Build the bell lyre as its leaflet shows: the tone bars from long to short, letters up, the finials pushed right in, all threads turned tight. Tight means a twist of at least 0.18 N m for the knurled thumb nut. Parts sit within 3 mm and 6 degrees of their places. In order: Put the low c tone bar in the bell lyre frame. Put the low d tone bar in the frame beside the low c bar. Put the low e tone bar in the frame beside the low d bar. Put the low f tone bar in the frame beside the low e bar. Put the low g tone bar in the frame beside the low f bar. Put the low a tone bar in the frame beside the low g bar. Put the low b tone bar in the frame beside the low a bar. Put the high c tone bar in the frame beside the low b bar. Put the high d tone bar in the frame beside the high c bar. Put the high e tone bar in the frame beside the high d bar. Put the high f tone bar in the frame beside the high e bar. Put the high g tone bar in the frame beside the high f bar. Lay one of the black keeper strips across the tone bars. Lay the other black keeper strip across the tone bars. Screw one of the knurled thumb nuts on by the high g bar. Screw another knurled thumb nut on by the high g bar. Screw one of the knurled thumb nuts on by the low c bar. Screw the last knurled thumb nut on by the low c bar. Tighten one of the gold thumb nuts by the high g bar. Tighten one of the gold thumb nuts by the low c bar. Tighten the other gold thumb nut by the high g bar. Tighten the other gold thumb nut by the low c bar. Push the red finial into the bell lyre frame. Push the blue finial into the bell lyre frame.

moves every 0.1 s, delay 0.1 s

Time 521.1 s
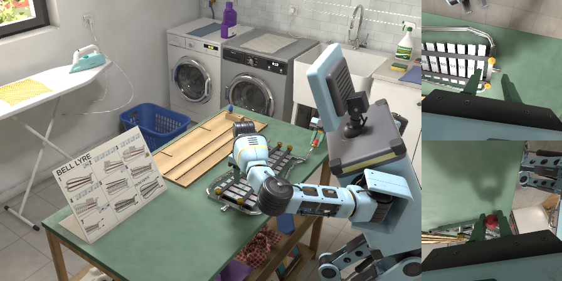C530 R621769704462576448581500442025e711741704 L525741593499600500436499423044e546703521

R499500499
R498501498
R497502496
R497503496
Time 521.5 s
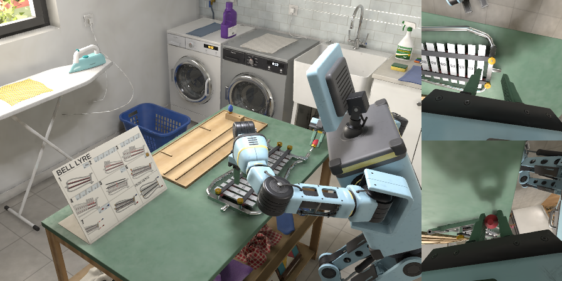C530 R620770703462576448581500442025e711741704 L525741593499600500436499423044e546703521

R497503496
R497502496
R497501496
R497502495e501493502
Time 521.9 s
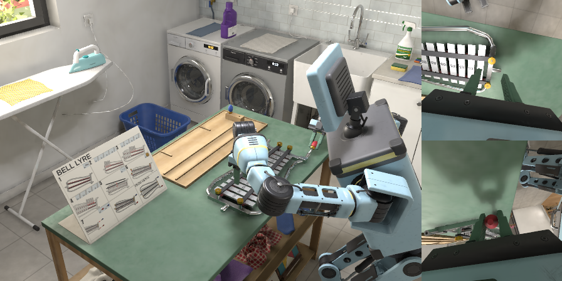C530 R619771701462576448581500442025e711741704 L525741593499600500436499423044e546703521

R497502495e502488503
R497502496e501490503
R497501496e500496502
R497502495e498502501
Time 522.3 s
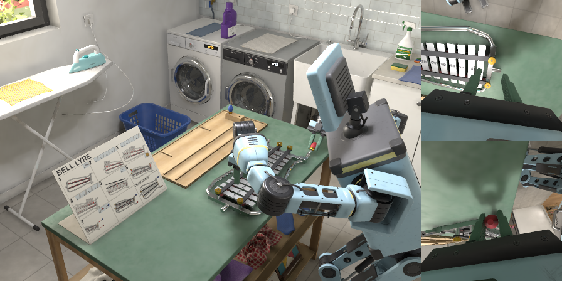C530 R617772699463576448581500442025e711737705 L525741593499600500436499423044e546703521

R497502495e500502500
R497501496
R497501496
R497502495
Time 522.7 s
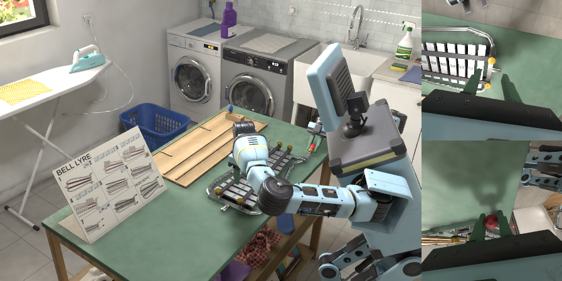C530 R616773698462577448581500442025e711738706 L525741593499600500436499423044e546703521

R497502495
R497502496
R497501496
R497501496
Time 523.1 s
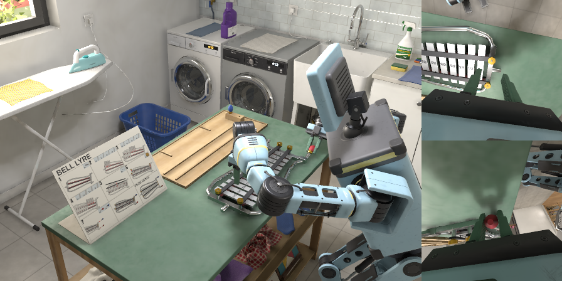C530 R615773695462576448581500442025e710738707 L525741593499600500436499423044e546703521

R497501496
R498501497
R500500500
hold
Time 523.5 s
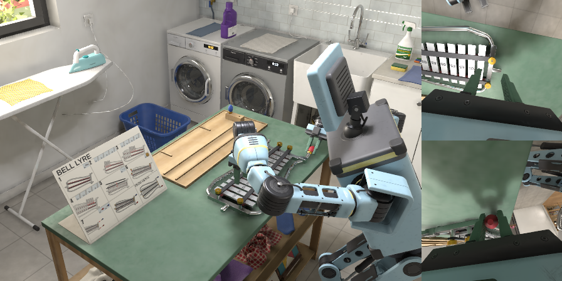C530 R614774695462576448581500442025e710737707 L525741593499600500436499423044e546703521

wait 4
R500500499
R498501497
R497502496
R496502494
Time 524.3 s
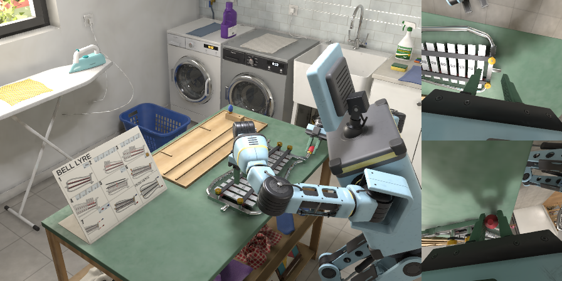C530 R614774695462576448581500442025e710737707 L525741593499600500436499423044e546703521

R499500500
hold
R499500499
hold
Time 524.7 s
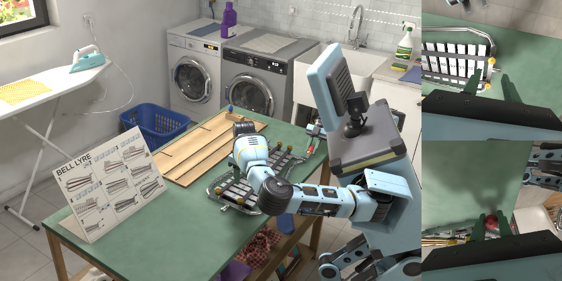C530 R614774695463577448582500442025e710737707 L525741593499600500436499423044e546703521

hold
hold
R500500500
hold
hold
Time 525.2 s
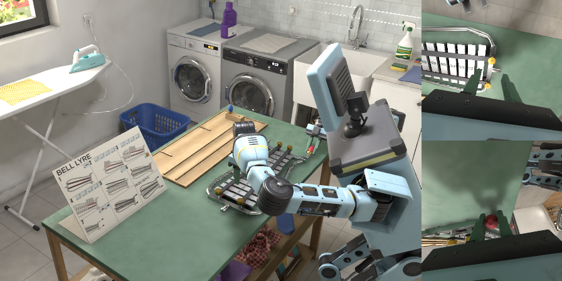C530 R614774695462576448581500442025e710737707 L525741593499600500436499423044e546703521

hold
hold
R500500500500500500519
hold
hold
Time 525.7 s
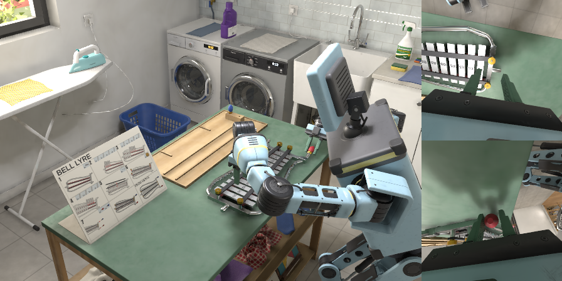C530 R614774695462576447581500442044e710737707 L525741593499600500436499423044e546703521

hold
R501497501
R504492504
R508483510
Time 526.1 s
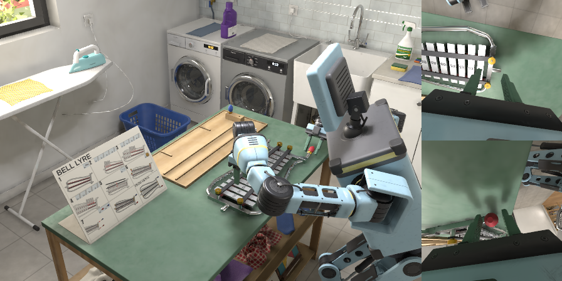C530 R615772696462576447581500442044e710736707 L525741593499600500436499423044e546703521

R511473516e504498497
R512465518e503496499
R510460515e500494503
R507462511
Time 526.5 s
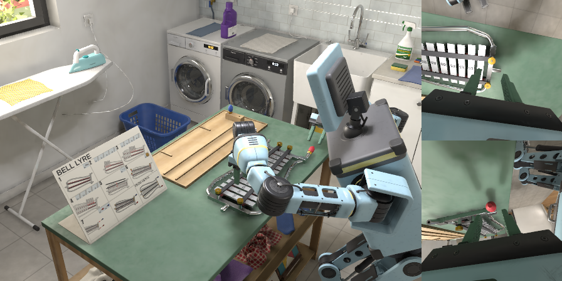C530 R620758703462577448581500442044e711734707 L525741593499600500436499423044e546702521

R504467507
R502477503
R501490501
hold
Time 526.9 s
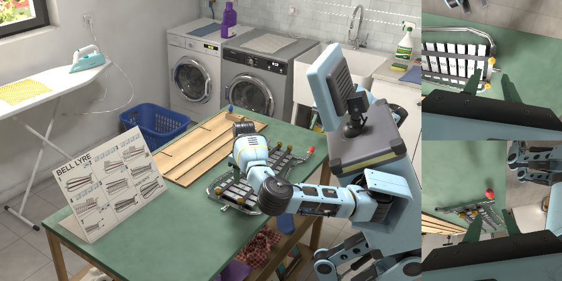C530 R621748704463577448581500442044e710732709 L525741593499600500436499423044e546702521

R500500500
hold
B502500505
B506499519
B512498536
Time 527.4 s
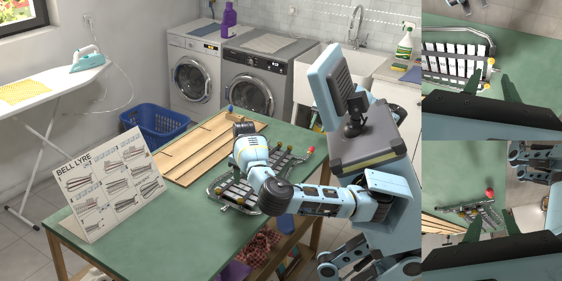C530 R618748704464576447583500444044e706731710 L524741590499600500438499422044e547702519

B515497545
R498500500500500500500 B514497542
R500500500 B509498527
hold
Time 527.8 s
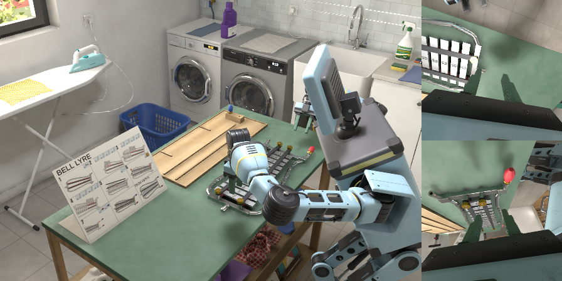C530 R600748701470577443588500453044e690731717 L519741578499600500447500415044e550702510

hold
hold
hold
hold
